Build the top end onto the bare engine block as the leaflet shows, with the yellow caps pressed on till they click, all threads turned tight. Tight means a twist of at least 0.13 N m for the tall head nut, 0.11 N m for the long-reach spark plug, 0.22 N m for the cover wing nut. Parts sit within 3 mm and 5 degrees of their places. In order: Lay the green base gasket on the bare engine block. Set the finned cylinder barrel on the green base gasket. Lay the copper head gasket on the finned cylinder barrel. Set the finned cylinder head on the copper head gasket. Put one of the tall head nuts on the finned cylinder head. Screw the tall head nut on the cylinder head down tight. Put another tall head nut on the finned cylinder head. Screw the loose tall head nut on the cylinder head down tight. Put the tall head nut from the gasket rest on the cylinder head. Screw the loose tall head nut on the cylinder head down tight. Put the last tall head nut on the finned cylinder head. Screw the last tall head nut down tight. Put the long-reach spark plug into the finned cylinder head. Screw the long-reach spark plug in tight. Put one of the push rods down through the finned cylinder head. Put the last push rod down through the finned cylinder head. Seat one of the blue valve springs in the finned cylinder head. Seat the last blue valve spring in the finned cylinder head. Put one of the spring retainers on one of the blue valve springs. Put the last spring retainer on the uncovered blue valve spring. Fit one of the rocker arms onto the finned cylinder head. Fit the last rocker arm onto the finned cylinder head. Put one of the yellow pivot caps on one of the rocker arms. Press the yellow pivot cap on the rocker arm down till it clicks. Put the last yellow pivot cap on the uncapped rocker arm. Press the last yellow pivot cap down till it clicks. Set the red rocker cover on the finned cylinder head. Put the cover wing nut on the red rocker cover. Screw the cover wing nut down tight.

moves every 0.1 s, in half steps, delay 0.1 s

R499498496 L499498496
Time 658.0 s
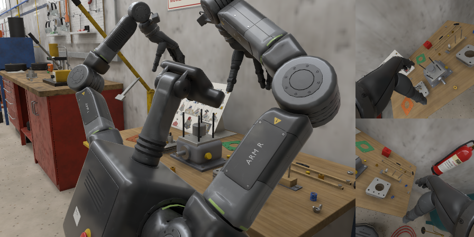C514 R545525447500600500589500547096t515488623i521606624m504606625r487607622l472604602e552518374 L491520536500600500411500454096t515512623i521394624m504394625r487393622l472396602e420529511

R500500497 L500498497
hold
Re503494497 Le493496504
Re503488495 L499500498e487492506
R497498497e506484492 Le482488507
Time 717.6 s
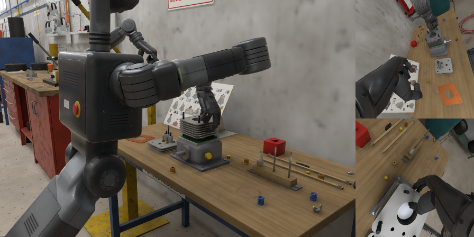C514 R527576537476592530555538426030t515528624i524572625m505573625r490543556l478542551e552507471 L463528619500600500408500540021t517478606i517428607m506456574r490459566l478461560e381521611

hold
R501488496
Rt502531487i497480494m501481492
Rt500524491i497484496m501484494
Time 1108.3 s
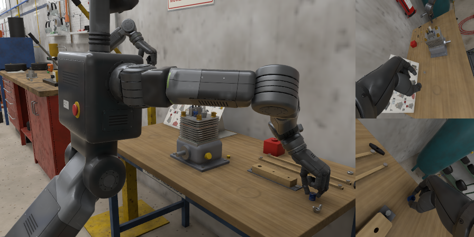C514 R603610462500600500578500438008t515530625i515560626m506544574r490540566l478539560e552524415 L463528619500600499408500540014t515474624i515432625m507457574r490460566l478461560e384525612

Ri501491497m500500497r500500497l501501497
Rm500500497r500500497l501501497
Rm500500497
Rm500500497r500500497l500500498
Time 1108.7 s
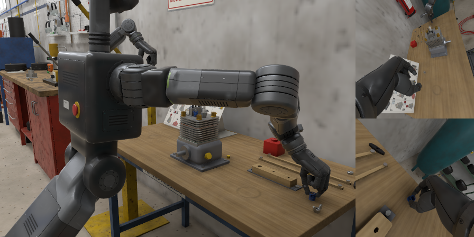C514 R603610462500600500578500438007t515530624i516560625m506544570r491540562l479540556e552524415 L463528619500600499408500540014t515474624i515432625m507457574r490460566l478461560e384525612

hold
Rm500500497r499500497l500500498
R498494499
R498490499
R498482499m500500497r500501499l500501499
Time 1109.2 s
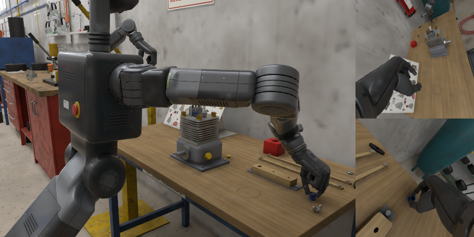C514 R603609462500600500578500438007t515530624i516560625m506545566r490540558l479540553e552524415 L463528619500600499408500540014t515474624i515432625m507457574r490460566l478461560e384525612

R498478499
R501474498
R501476498r500501499l500501499
R491460508500494500500
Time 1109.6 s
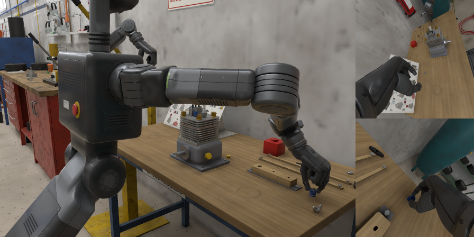C514 R603606462500600500578500438007t515530624i516560625m506545563r490541557l478541552e552522414 L463528619500600499408500540014t515474624i515432625m507457574r490460566l478461560e384525612

R474434525500484500500
R459416544500472500500r500501499
R447418558500464500500
R439422564500460500500
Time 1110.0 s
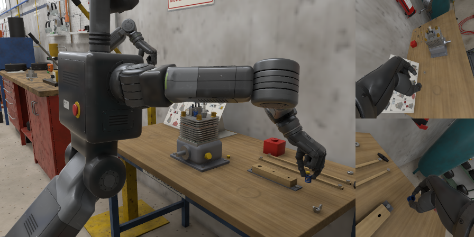C514 R597592468500600500586500449007t515530624i516560625m506545563r490542556l478542551e550518410 L463528619500600499408500540014t515474624i515432625m507457574r490460566l478461560e384525612

R437426568500458500500e499470504
R437428568500458500500e499468512
R437426570499458502500e502468514
R438428566499458502500e502472517
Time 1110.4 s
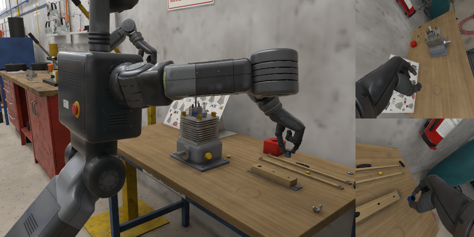C514 R586579481501600500596500473007t515530624i516560625m506545563r490542556l478542551e550513411 L463528619500600499408500540014t515474624i515432625m507457574r490460566l478461560e383524612

R438426569502458501500e502466521
R437426568502458501500
R437430568502458501500
R437428568500458500500
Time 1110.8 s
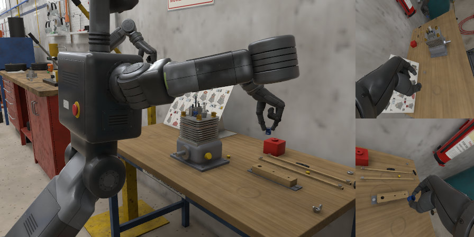C514 R573564495500600500600500502007t515530624i516560625m506545563r490542556l478542551e550506415 L463528619500600499408500540014t515474624i515432625m507457574r490460566l478461560e384525612

R437428568500458500500
R438426569500458500500
R440428567502458501500t502510498m500501499r499501500e496456539
R434436571500456503500
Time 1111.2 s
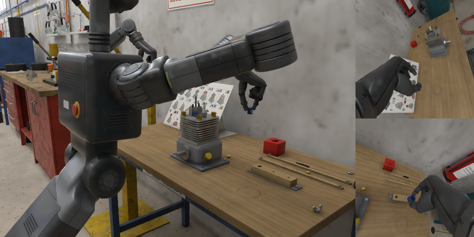C514 R561550509501600500595500531007t515530624i516560625m506545563r490542556l478542551e551499423 L463528619500600499408500540014t515474624i515432625m507457574r490460566l478461560e384525612

R429448574500456503500
R427468578502454501500
R426486582502454501500
R425504584500456500500e502488574
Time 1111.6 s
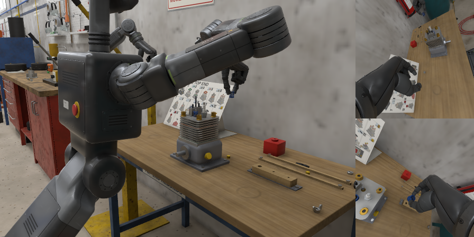C514 R547539525500600500580501560007t515531625i516560625m506546562r490543556l478542551e550492433 L463528619500600499408500540014t515474624i515432625m507457574r490460566l478461560e384525612

R422520584500456500500e500492580
R427530578502460501500
R437536568502464501500
R454540548502474501500
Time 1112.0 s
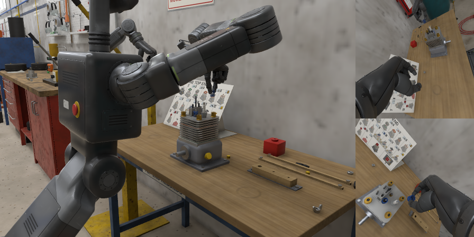C514 R531542542500600499559501581007t515531625i516560625m506546562r490543556l478542551e550490450 L463528619500600499408500540014t515474624i515432625m507457574r490460566l478461560e384524612

R474542525503484500500
R490534507
hold
hold
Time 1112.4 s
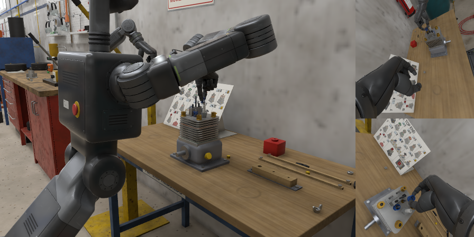C514 R524551549500600499547501588007t515531625i516560625m506546562r490543556l478542551e551495458 L463528619500600499408500540014t515474624i515432625m507457574r490460566l478461560e384525612

hold
hold
hold
R501498496
hold
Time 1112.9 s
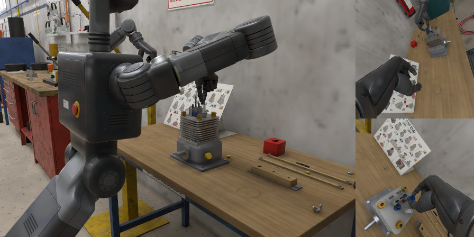C514 R524551549500600500547500588007t515531625i516560625m506546562r490543556l478542551e551495458 L463528619500600499408500540014t515474624i515432625m507457574r490460566l478461560e384525612

R501498496
hold
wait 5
R497500498499500502500
R494502495
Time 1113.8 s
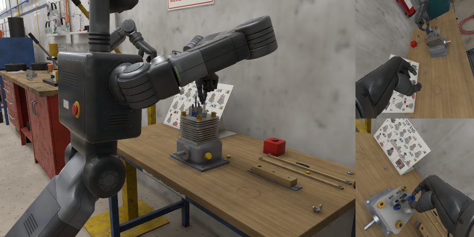C514 R525551549500600500547500588007t515531625i516560625m506546562r490543556l478542551e551495457 L463528619500600499408500540014t515474624i515432625m507457574r490460566l478461560e384525612

R494506495
R498510496
R500514497
R500514497
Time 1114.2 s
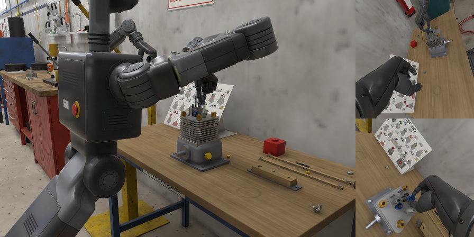C514 R524553549499600499547501588007t515531625i516560625m506546562r490543556l478542551e551495458 L463528619500600499408500540014t515474624i515432625m507457574r490460566l478461560e384525612

R500510497
R500508497
R500508497
R500510497
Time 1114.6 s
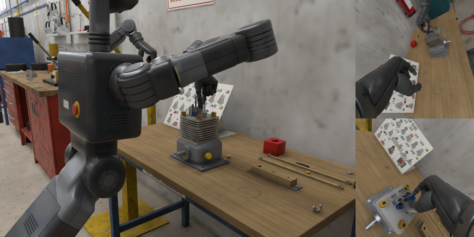C514 R524556549499600499547501588007t515531625i516560625m506546562r490543556l478542551e552497458 L463528619500600499408500540014t515474624i515432625m507457574r490460566l478461560e384525612

R500518497
R500526497
R500528497
R500520497
